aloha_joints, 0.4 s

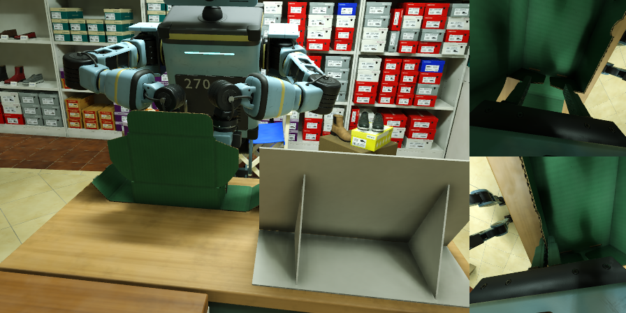R joints 105 22 -98 101 82 -82 -10, 453 -61 46, 3 -1 -100, 100 -1 3, 4. L joints 96 24 -78 87 76 -95 -29, 529 103 77, 2 0 -100, -100 1 -2, 65. Torso joints 457. Base. Camera 1448 227 494, -92 -9 -37, -11 99 2
[1.672, 0.413, -1.355, 1.521, 1.320, -1.658, -0.509, 0.59, 1.839, 0.391, -1.708, 1.765, 1.432, -1.425, -0.167, 0.03, 0.457, 0.000, 0.000, 0.000]

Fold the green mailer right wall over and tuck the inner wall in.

[1.666, 0.409, -1.359, 1.503, 1.323, -1.655, -0.519, 0.60, 1.848, 0.391, -1.698, 1.760, 1.450, -1.437, -0.176, 0.20, 0.456, 0.000, 0.000, 0.000]
